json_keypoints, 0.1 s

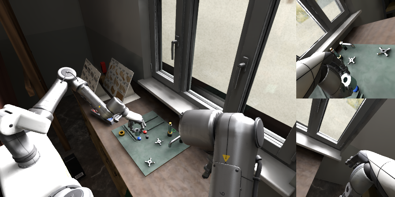R 454 -481 1224, 0 1 -100, 88 -48 0, 104, tips 9 -10 133, 25 112 135, 7 113 135, -11 113 131. L 581 87 884, 0 -1 -100, -75 66 -1, 29, tips 15 -26 134, 26 -72 136, 6 -72 136, -11 -46 60. Base. Camera 101 -566 1690, 55 61 -57, 71 -70 -5
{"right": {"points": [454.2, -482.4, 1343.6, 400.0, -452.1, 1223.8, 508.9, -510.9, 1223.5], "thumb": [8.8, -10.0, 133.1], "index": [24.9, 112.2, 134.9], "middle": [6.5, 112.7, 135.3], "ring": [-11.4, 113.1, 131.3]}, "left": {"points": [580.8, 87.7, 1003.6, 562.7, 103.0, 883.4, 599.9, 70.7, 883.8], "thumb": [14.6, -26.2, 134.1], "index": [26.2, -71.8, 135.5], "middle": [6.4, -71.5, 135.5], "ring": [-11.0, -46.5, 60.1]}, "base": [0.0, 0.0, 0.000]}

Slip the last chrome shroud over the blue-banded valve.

{"right": {"points": [454.3, -482.5, 1343.6, 400.1, -452.2, 1223.7, 508.9, -511.0, 1223.4]}, "left": {"points": [585.2, 137.2, 1015.0, 571.5, 147.8, 895.0, 599.0, 127.1, 895.0], "thumb": [15.5, -38.0, 131.4], "index": [25.4, -67.6, 134.5], "middle": [6.6, -64.2, 133.1], "ring": [-11.0, -46.2, 60.4]}, "base": [-0.1, 0.0, 0.000]}
